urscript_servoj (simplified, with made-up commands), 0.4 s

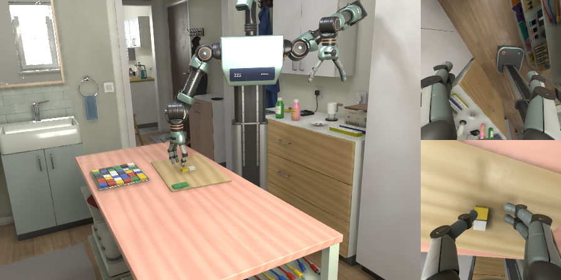R joints 3 26 103 27 -105 146, 426 -360 52, 0 0 -100, -76 -65 0, 46, tips 0 -32 146, 12 31 146, -12 31 147. L joints 13 121 139 -60 77 -48, 314 326 392, 0 0 -100, 0 -100 0, 126, tips 0 75 145, 12 -74 147, -12 -74 147. Torso joints 820. Base. Camera 1963 -128 564, -96 -5 -26, -4 100 -4
right: servoj([0.0456, 0.4546, 1.8054, 0.4673, -1.8272, 2.5412])
right: rq_move(162)
right: set_thumb([0.000, -0.032, 0.146])
right: set_index([0.012, 0.031, 0.146])
right: set_middle([-0.012, 0.031, 0.147])
left: servoj([0.2203, 2.1081, 2.4245, -1.0399, 1.3375, -0.8429])
left: rq_move(0)
left: set_thumb([0.000, 0.075, 0.145])
left: set_index([0.012, -0.074, 0.147])
left: set_middle([-0.012, -0.074, 0.147])
set_torso([0.820])
set_base([0.000, 0.000, 0.0000])

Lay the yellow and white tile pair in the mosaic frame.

right: servoj([0.0485, 0.3135, 1.8237, 0.3293, -1.8624, 2.7221])
right: set_middle([-0.012, 0.031, 0.146])
left: servoj([0.2191, 2.1125, 2.4249, -1.0371, 1.3328, -0.8442])
set_base([0.000, 0.000, 0.0002])
